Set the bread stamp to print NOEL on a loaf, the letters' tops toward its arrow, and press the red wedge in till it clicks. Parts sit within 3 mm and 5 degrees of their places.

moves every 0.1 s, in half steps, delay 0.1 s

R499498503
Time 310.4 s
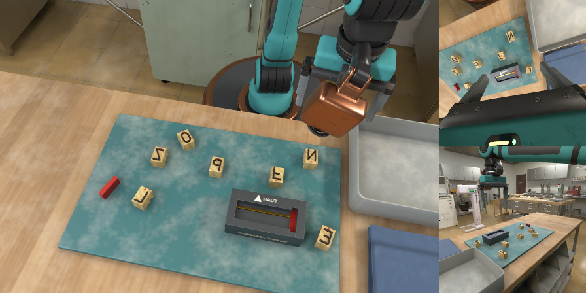C556 R550622353499600500595500470110

E508510
E528534
E551563
E565580
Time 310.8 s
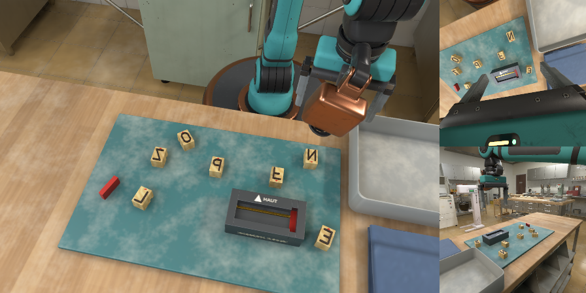C556 R550622353499600500595500470110

E561575
E541550
hold
hold
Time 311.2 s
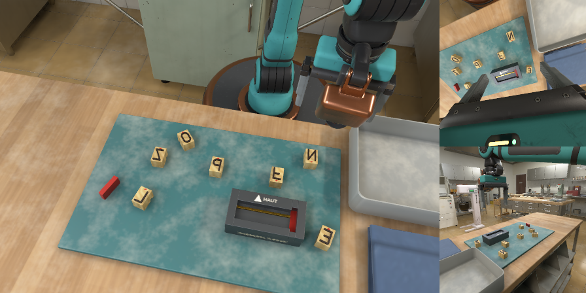C556 R550622353499600500595500470110

hold
hold
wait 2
R481506500496506501460
R461514497494512502460
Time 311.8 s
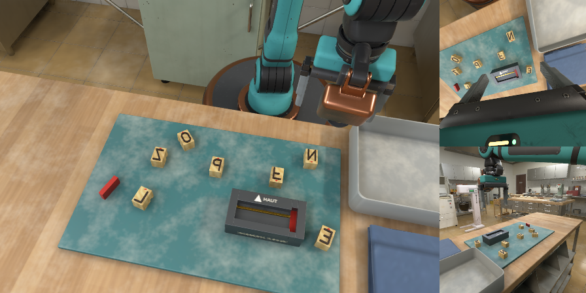C556 R550622353499600500595500470110

R440524496489524504460
R430528494486532507471
R425530495482538509500
R424530493483540510500
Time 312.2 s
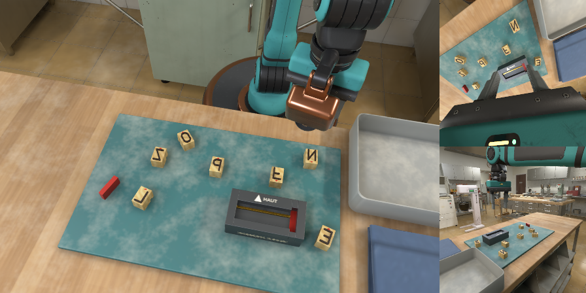C556 R539627352496600493589500455057

R424530493482540512500
R422532492482540513500
R424530493483540514500
R424530493486540514500
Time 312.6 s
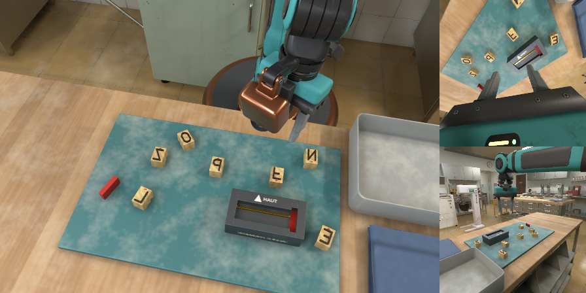C556 R524633350486598484575500434057

R425530493487540515500
R425530493486540517500
R424530492489540520500
R424530492489538519500
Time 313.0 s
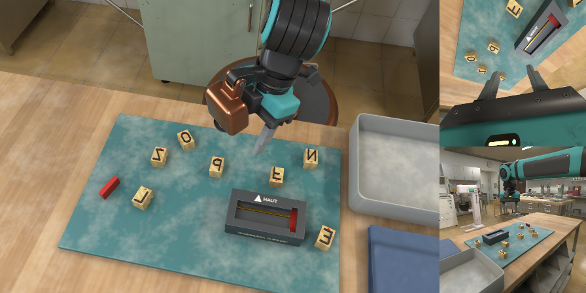C556 R510639348473594482555500417057

R425532491490538520500
R424532493491540520500
R424530493494540522500
R424532492495540519500
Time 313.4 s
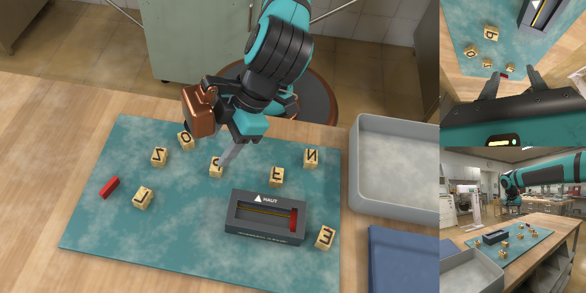C556 R496645346458589485533500406057

R425530493496540520500
R426532492497540520500
R424530493498540522500
R424532492500540522500
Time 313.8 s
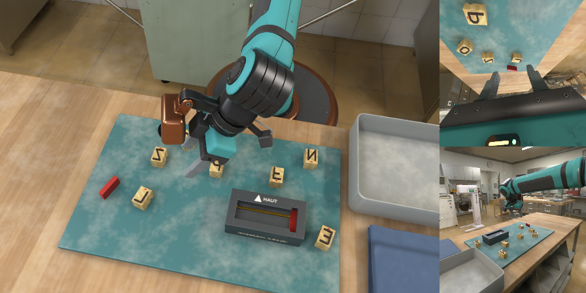C556 R482652344445583496508500400057

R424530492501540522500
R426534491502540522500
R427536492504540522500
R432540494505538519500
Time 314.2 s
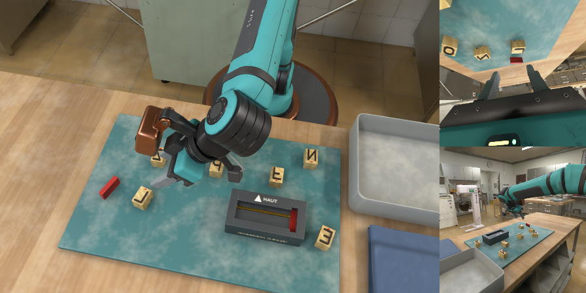C556 R468658343435575511482499402057

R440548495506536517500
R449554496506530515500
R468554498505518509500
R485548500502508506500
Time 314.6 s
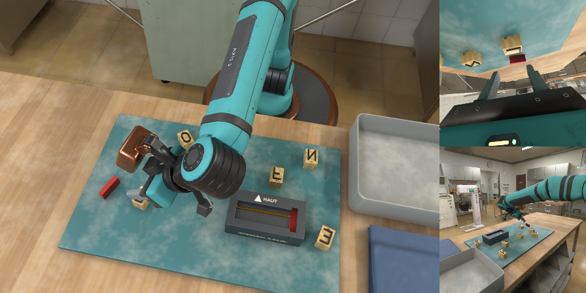C556 R457668341432568528461500408057

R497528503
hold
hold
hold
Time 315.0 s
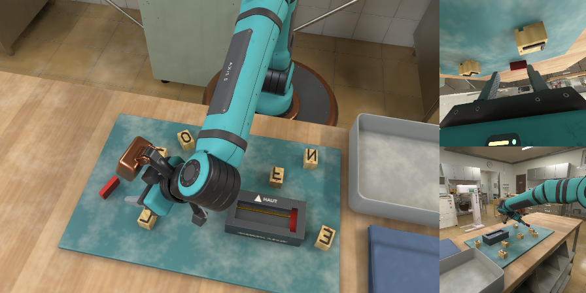C556 R456673341432566530459500409057

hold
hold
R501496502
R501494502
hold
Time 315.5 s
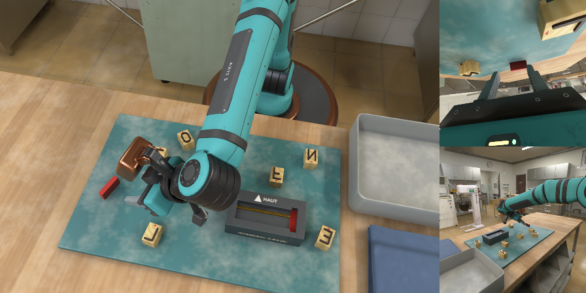C556 R456673341432566530460500409057

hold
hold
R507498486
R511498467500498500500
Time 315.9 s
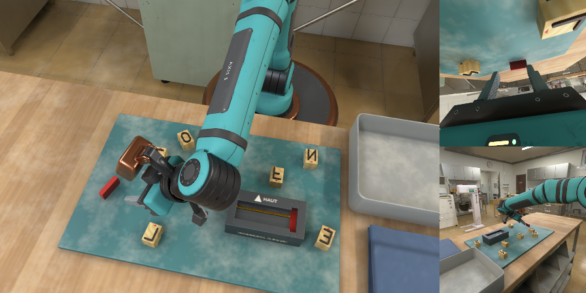C556 R456673341432567530460500409057

R519500439500494500500
R522500425500492500500
R524500423500492500500
R522498428501494502500
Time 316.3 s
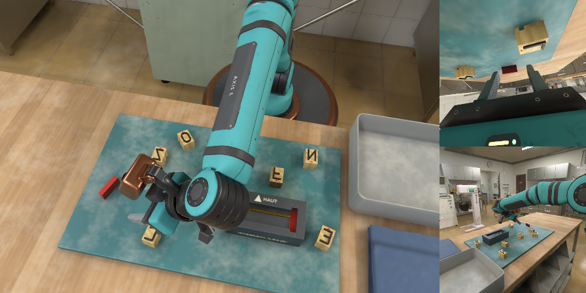C556 R459673330431567528463500407057

R517498446501496502500
R513498461500496500500
R507498478
hold
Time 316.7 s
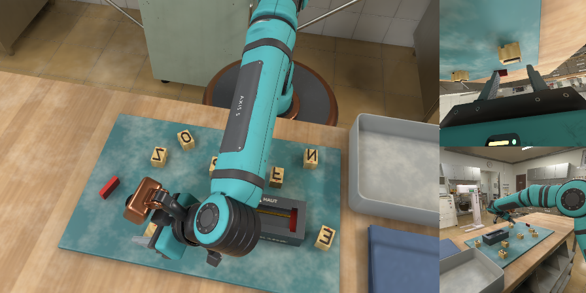C556 R462673320430566526465500406057

hold
hold
R504510501
R510522498500498500500
R510530498
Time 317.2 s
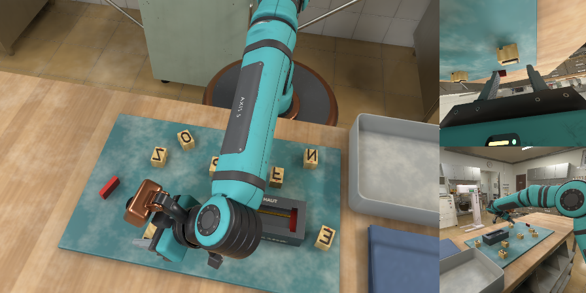C556 R463674319430566526466500406057

R504528501500498500500
R501518504
hold
hold
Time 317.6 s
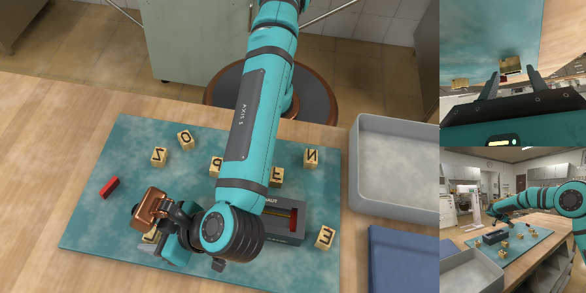C556 R464679318429566525467500406057

R501498502498500501460
R501498502500500500460
R501498502500500500460
R500498500500500500490
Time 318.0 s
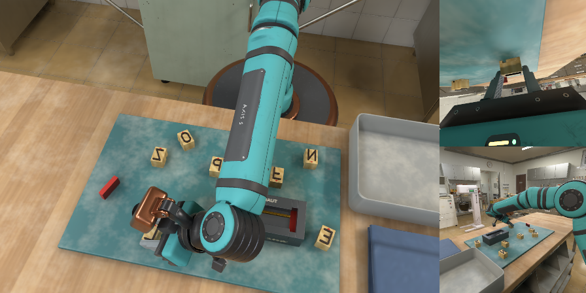C556 R464679319429566525467500406039

R498498501500500500490
R499498503500500500490
hold
hold
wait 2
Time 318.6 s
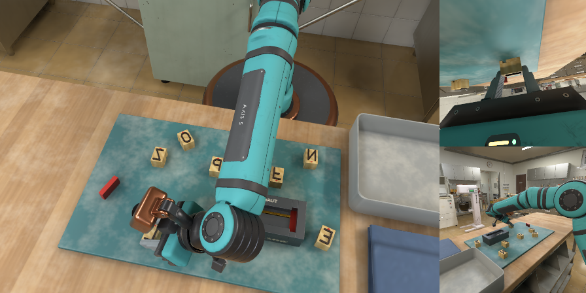C556 R464679318429566525467500406039

R501476502
R505454502
R526432508500498500500
R554430515500494500500
R584442522502492499500
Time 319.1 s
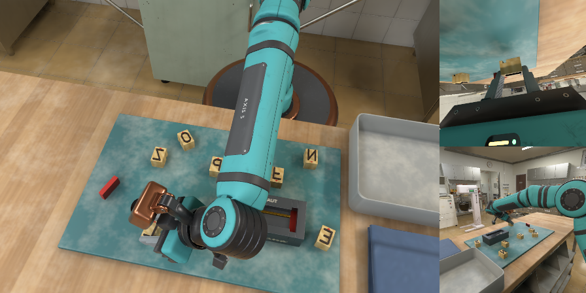C556 R465673319429566525467500406039

R601460525504492499500
R609478526504492499500
R613484527504490499500
R612486528504490499500
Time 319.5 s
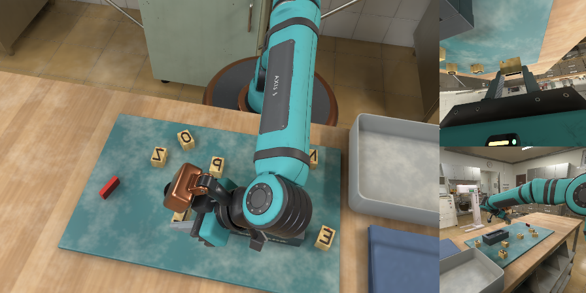C556 R482665323428566522472502404039

R611486528504492499500
R601490526504492499500
R589496522503494497500
R563506517502496498500
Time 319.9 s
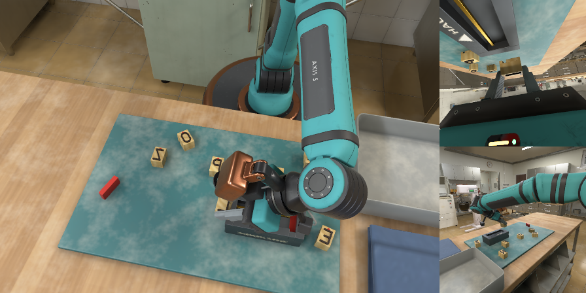C556 R503663328427565519478504402039

R541514512
R518514507
hold
hold
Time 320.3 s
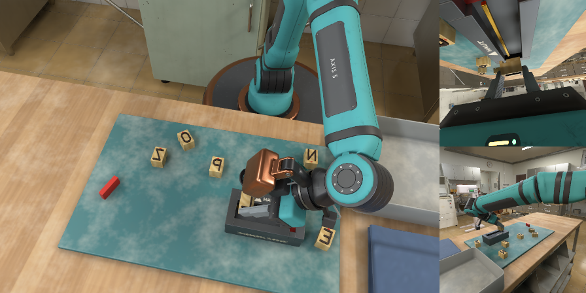C556 R513665330427566518480505402039

hold
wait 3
R497498505
hold
hold
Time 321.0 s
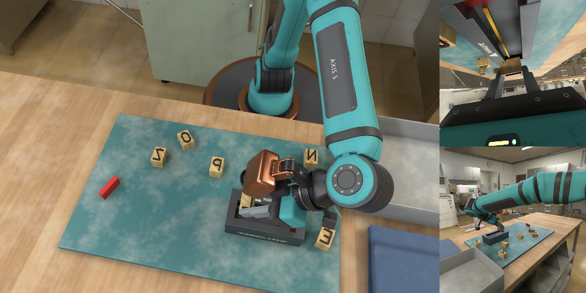C556 R513665330427566518480505402039

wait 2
R496500501
R494504499
R491508498
R491508498
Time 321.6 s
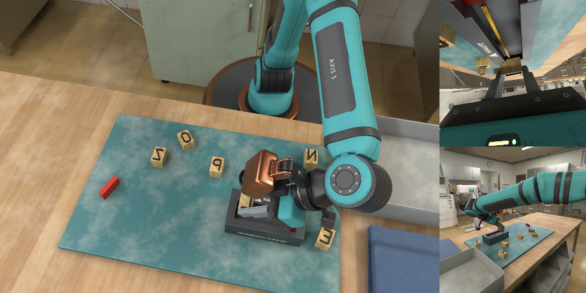C556 R512666330427566518480505402039

R494508499
R498506500
R500504500
hold
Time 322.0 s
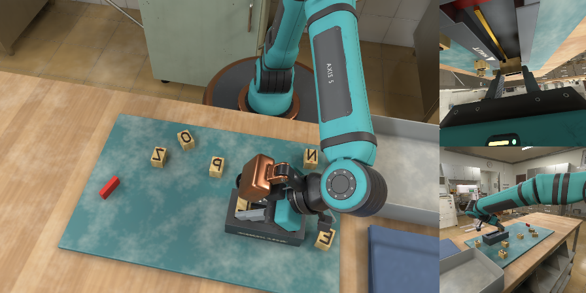C556 R511668329427566518480505402039

R498502500496500501500
R498504502494500501500
R497508505492500502500
R497510507492500502500
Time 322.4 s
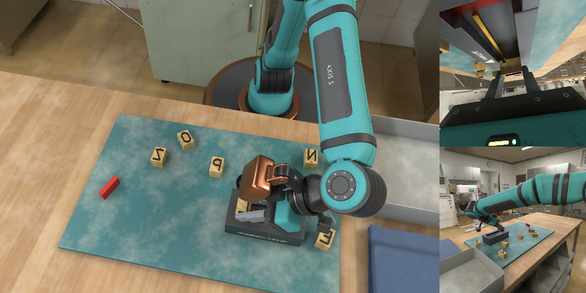C556 R511669329427566517480503402039

R497510505
R497508505
R495506503
hold
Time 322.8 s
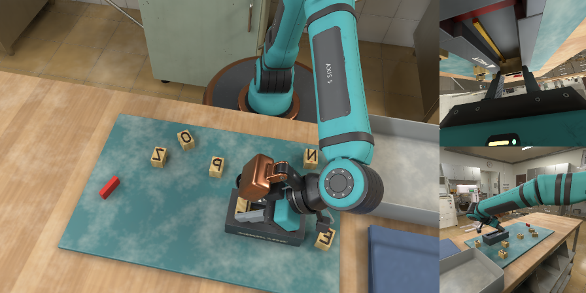C556 R511671329426566515480500402039

hold
R498498502500500500500
hold
hold
hold
R498498502
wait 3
R498498502500500500519
hold
hold
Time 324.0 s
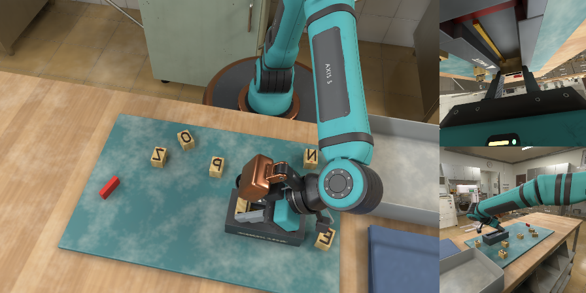C556 R511671329426566515480500402045

hold
R498494502
R498476502
R498456502
R508454500500486500500
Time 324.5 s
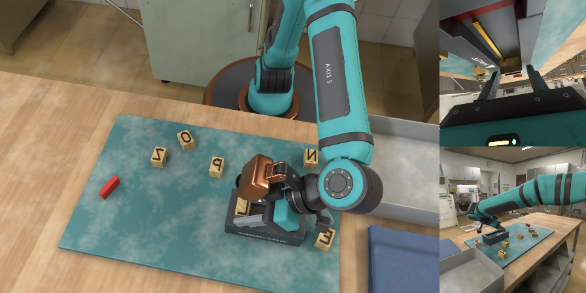C556 R510670329426566515480500402058

R520464498500472500500
R528480497500460498500
R526488495500456498500
R522498495500456498500
